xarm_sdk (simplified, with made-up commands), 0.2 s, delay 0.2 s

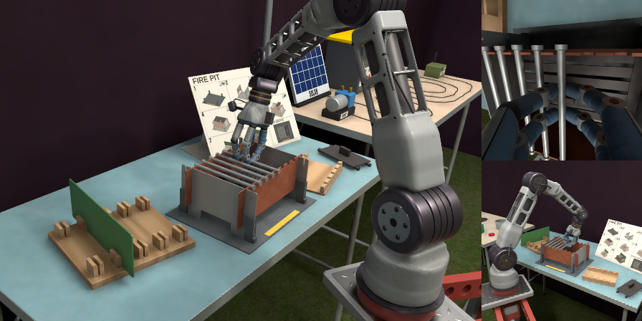R 452 -481 139, 29 18 -94, -81 -48 -34, 4, tips 18 -10 147, 18 11 146, -18 10 147, -18 -10 147. Base. Camera 972 585 681, -39 -82 -42, -91 41 6
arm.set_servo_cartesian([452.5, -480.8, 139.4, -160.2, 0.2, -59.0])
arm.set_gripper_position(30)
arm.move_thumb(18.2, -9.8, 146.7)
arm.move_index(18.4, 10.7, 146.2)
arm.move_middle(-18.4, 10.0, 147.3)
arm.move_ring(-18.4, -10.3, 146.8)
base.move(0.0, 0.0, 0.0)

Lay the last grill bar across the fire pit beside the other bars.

arm.set_servo_cartesian([452.4, -480.6, 139.4, -160.2, 0.2, -59.0])
arm.set_gripper_position(45)
arm.move_thumb(18.2, -10.8, 146.7)
arm.move_index(18.4, 11.9, 146.3)
arm.move_middle(-18.4, 11.2, 147.3)
arm.move_ring(-18.4, -11.4, 146.8)
base.move(0.1, 0.0, 0.0)
